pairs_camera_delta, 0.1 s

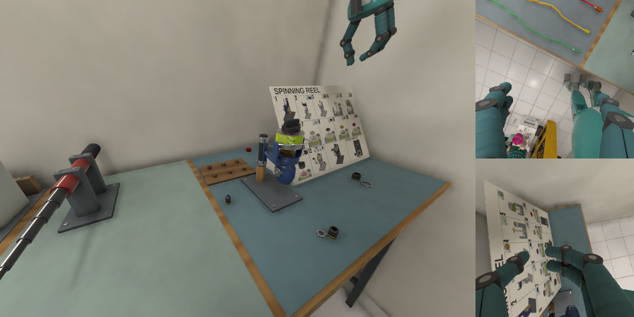R 337 -263 408, 39 78 49, 35 37 -86, 26, tips 0 -48 145, 12 -5 136, -12 -5 136. L -369 33 -219, 0 90 44, 62 -34 70, 126, tips 0 75 145, 12 -74 147, -12 -74 147. Base. Head -46 26. Camera 275, 0 -90 -43

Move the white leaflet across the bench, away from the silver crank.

R: position x=+1 y=+1 z=+4 rotation rx=-0.2 ry=+0.0 rz=+0.1 thumb thumb_x=+0 thumb_y=-1 thumb_z=+0 index index_x=+0 index_y=-1 index_z=+0 middle middle_x=+0 middle_y=+0 middle_z=+0 | L: position x=+1 y=-2 z=+3 rotation rx=-0.2 ry=+0.0 rz=+0.1 | base forward=+10 left=-20 turn_left=+1.6
